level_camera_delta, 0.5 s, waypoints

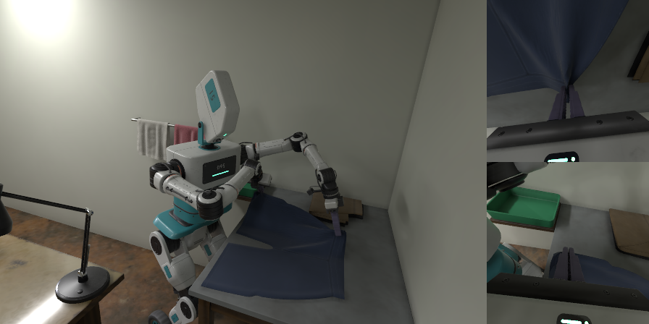R 126 599 1339, 24 70 68, 94 0 -33, 3. L 454 674 1107, 30 95 -12, 32 1 95, 9. Base. Camera 751, 2 32 95, 100 -6 0

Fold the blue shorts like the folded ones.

R484449445511499497503 L492474475498500497495 B500500500
